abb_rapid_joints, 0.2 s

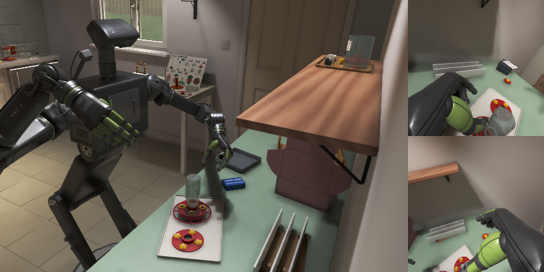R joints 37 76 15 132 87 -87 88, 383 -286 426, 36 63 -69, 88 -47 3, 96, tips 15 -12 123, 21 106 124, 4 106 125, -13 107 122, -28 104 102. L joints 41 49 -46 119 -118 44 -116, 464 54 189, -7 -78 -62, -99 13 -6, 35, tips 15 -13 125, 15 -81 125, 6 -43 74, -10 -40 66, -22 -39 60. Torso joints 437. Base. Camera 945 -851 741, -46 80 -39, 86 51 4
T_ROB_R: MoveAbsJ [37.1,75.5,15.4,131.8,86.6,-87.3,87.6], vmax, fine, tool0;
T_ROB_R: g_MoveTo 96.0;
T_ROB_R: Set_thumb [15.0,-12.1,123.1];
T_ROB_R: Set_index [21.1,105.7,124.2];
T_ROB_R: Set_middle [3.9,106.3,125.3];
T_ROB_R: Set_ring [-12.5,106.7,121.6];
T_ROB_R: Set_little [-28.2,104.4,102.2];
T_ROB_L: MoveAbsJ [40.6,48.8,-45.6,118.9,-117.8,43.7,-116.0], vmax, fine, tool0;
T_ROB_L: g_MoveTo 34.9;
T_ROB_L: Set_thumb [15.2,-12.5,124.7];
T_ROB_L: Set_index [15.1,-81.4,125.2];
T_ROB_L: Set_middle [6.2,-43.5,74.1];
T_ROB_L: Set_ring [-10.0,-40.1,65.9];
T_ROB_L: Set_little [-21.6,-39.1,59.6];
Set_torso [437.4];
Set_base [0.0,0.0,0.0];

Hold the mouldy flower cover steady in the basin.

T_ROB_R: MoveAbsJ [49.5,78.0,-3.8,134.1,86.1,-82.3,85.9], vmax, fine, tool0;
T_ROB_R: Set_index [21.1,105.6,124.3];
T_ROB_L: MoveAbsJ [40.5,49.1,-46.9,118.1,-116.6,43.9,-118.6], vmax, fine, tool0;
T_ROB_L: g_MoveTo 36.1;
T_ROB_L: Set_thumb [14.8,-11.6,124.5];
T_ROB_L: Set_index [15.3,-81.8,125.2];
T_ROB_L: Set_middle [6.2,-43.5,74.6];
T_ROB_L: Set_ring [-10.1,-40.1,66.4];
T_ROB_L: Set_little [-20.9,-39.2,59.6];
Set_base [-0.1,0.1,0.0];
